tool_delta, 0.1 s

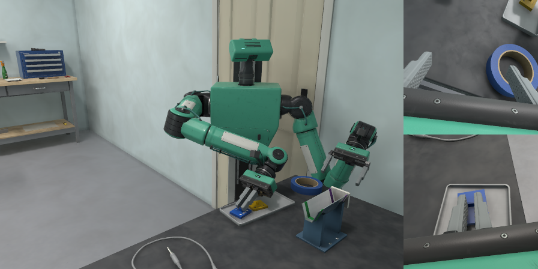R 123 494 853, -62 50 -61, -70 0 71, 11. L 491 458 992, -58 61 -55, -74 -11 66, 110. Camera 1327, 0 29 96, 100 1 0

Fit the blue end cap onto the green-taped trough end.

R519495490506496503489 L500500500500500500500
